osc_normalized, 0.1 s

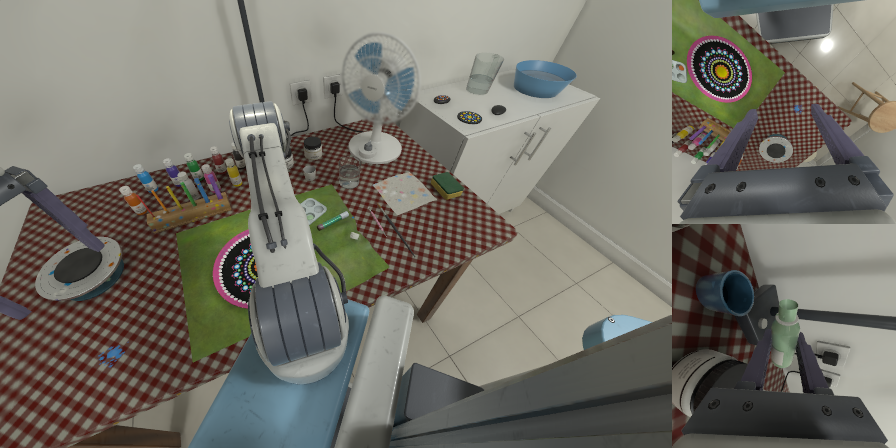R 715 -830 86, 41 -80 -44, 10 -44 89, 32. L 541 -108 361, 0 0 -100, 0 100 0, 80. Camera 187 -73 631, 22 -60 -76, -94 -34 0

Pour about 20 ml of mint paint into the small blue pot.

[0.011, -0.007, -0.006, -0.064, 0.117, 0.052, 0.38, 0.000, 0.000, 0.000, 0.000, 0.000, 0.000, -1.00]
